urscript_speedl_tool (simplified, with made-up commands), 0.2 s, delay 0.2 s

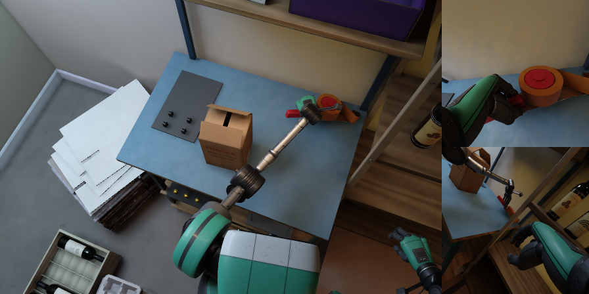R 461 1259 189, -8 93 36, -19 -37 91, 22, tips 15 28 125, 23 66 126, 7 66 126, -10 40 66, -22 39 59. L 267 1380 735, 20 98 1, 11 -1 -99, 15, tips 18 -28 124, 20 -59 126, 4 -58 125, -13 -59 120, -27 -59 109. Base. Camera 1448, -7 92 39, 100 8 0

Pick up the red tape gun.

right: speedl(in_tool([0.000, 0.000, 0.000, 0.00, 0.00, 0.00]), a=5)
right: rq_move(196)
right: set_thumb([0.000, 0.000, 0.000])
right: set_index([0.000, 0.000, 0.000])
right: set_middle([0.000, 0.000, 0.000])
right: set_ring([0.000, 0.000, 0.000])
right: set_little([0.000, 0.000, 0.000])
left: speedl(in_tool([0.065, 0.006, -0.102, 0.00, 0.02, 0.00]), a=5)
left: rq_move(253)
left: set_thumb([-0.004, 0.008, 0.004])
left: set_index([0.000, 0.000, 0.000])
left: set_middle([0.000, 0.000, 0.000])
left: set_ring([0.000, 0.000, 0.000])
left: set_little([0.003, 0.005, 0.000])
set_base([0.000, 0.000, 0.00])
